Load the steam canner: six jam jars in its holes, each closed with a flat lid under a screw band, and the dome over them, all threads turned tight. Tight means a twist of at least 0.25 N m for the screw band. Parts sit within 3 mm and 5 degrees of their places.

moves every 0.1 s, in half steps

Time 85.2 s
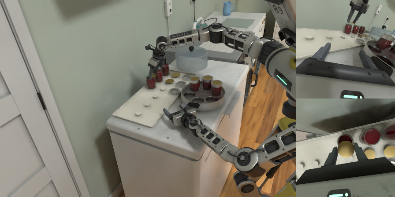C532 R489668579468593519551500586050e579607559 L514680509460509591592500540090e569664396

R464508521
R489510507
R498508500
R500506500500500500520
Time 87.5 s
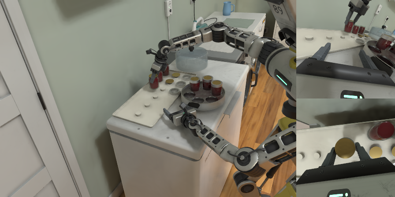C532 R493670565465593515538500593060e583606562 L514680509461509592592500539090e569664396

R550484364498464500500e534490518
R552488363498464499500
R554492361500464498500
R552498361500462500500
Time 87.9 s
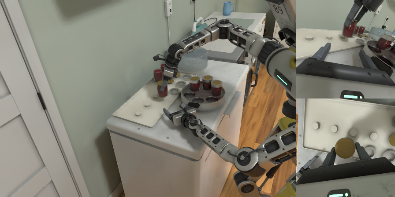C532 R504667535463593505512500599060e588605565 L514680509461509592592500540090e569664396

R552508363498462500500e483492488
R550518372498464499500
R537532402500470500500
R523542436500478500500
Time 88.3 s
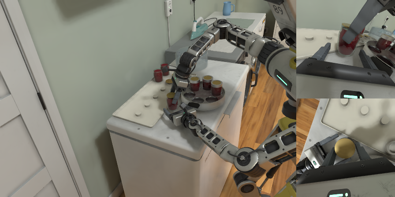C532 R514672509463593495486500599060e584604562 L514680509461509591592500540090e569664396

R513540468
R506528490500496500500
R502516500
R498506500498500500510 L500500500500500500460
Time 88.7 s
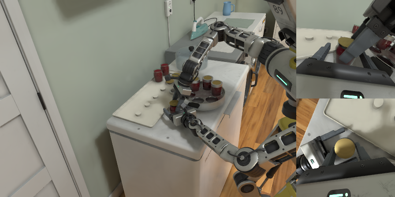C532 R516679505463593493480500598060e581606561 L514680509461509591592500540090e569664396

L500500500500500500460
L500500500500500500460
hold
hold
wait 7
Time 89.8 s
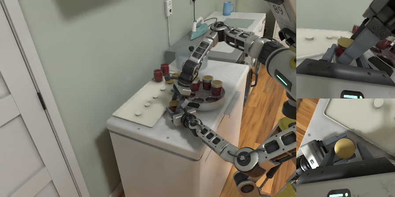C532 R516679505463593492481500598070e581606561 L514680509461509591592500540058e569664396

R500478500
R500450502502496500500
R502424508503474495500e521474509 L502502500
R505410519503452489500e528472512
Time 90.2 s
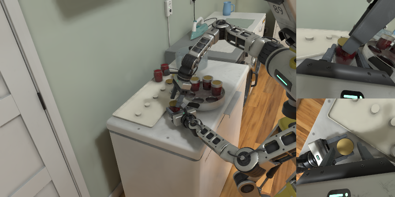C532 R516669505465593491473500596070e584603562 L514680509461508591592500540058e570664396

R508414548505438488500
R510432572507432488504
R510452597509428487500
R509468611512422489500
